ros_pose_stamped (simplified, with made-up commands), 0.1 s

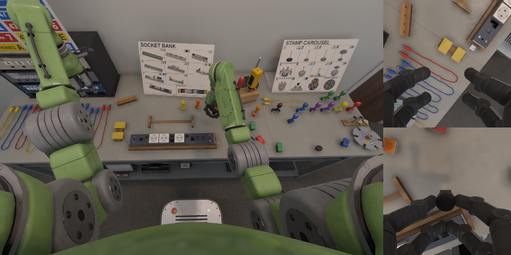R 551 -119 141, 1 -1 -100, -42 -91 1, 18, tips 18 -19 146, 18 16 147, -18 4 147, -18 -7 146. L 551 397 330, 0 0 -100, -85 -52 0, 41, tips 19 28 147, 18 -29 146, -18 -29 147, -18 28 147. Base. Camera 100 0 800, 49 -1 -87, -2 -100 0
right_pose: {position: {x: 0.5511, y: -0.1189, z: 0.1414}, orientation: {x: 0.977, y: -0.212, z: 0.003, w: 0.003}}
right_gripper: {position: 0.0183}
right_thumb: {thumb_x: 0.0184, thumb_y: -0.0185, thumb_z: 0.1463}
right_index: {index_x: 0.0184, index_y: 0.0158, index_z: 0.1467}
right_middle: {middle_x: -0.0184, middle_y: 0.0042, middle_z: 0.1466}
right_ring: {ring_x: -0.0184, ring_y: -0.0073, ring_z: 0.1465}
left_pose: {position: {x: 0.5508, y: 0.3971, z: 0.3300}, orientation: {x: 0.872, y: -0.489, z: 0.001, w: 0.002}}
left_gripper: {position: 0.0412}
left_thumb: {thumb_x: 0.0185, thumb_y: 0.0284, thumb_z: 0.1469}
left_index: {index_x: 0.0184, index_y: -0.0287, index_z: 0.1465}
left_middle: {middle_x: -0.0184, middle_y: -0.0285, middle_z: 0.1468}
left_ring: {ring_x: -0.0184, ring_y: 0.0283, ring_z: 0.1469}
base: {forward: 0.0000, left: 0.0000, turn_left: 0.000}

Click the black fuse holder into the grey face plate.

right_pose: {position: {x: 0.5352, y: -0.0586, z: 0.1438}, orientation: {x: 0.999, y: -0.048, z: -0.002, w: 0.000}}
right_gripper: {position: 0.0038}
right_thumb: {thumb_x: 0.0183, thumb_y: -0.0110, thumb_z: 0.1436}
right_index: {index_x: 0.0184, index_y: 0.0056, index_z: 0.1431}
right_middle: {middle_x: -0.0184, middle_y: -0.0062, middle_z: 0.1421}
right_ring: {ring_x: -0.0184, ring_y: 0.0025, ring_z: 0.1423}
left_gripper: {position: 0.0408}
left_thumb: {thumb_x: 0.0185, thumb_y: 0.0286, thumb_z: 0.1471}
left_index: {index_x: 0.0184, index_y: -0.0284, index_z: 0.1470}
left_middle: {middle_x: -0.0184, middle_y: -0.0288, middle_z: 0.1468}
left_ring: {ring_x: -0.0184, ring_y: 0.0286, ring_z: 0.1470}
base: {forward: 0.0000, left: -0.0001, turn_left: 0.000}
